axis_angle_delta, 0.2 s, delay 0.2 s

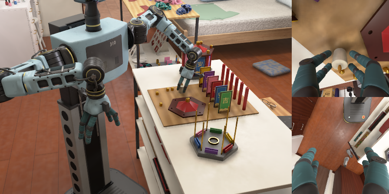R 386 -275 314, 0 0 -100, 0 100 0, 112, tips 19 -66 131, 19 66 131, -19 66 131, -19 -66 131. L 137 536 44, -24 -11 -97, 41 -91 0, 41, tips 19 29 131, 19 -29 131, -19 -29 131, -19 29 131. Base. Camera 1118 -829 979, -58 63 -51, 74 68 -1

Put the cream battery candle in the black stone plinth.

right rotation: 0.43 -0.90 0.04 0.1
left position: -0.3 0.0 -0.1; gripper: 3.0; thumb: 0.0 -0.7 0.0; index: 0.0 0.7 0.0; middle: 0.0 0.7 0.0; ring: 0.0 -0.7 0.0
base: 0.0 0.0 0.0
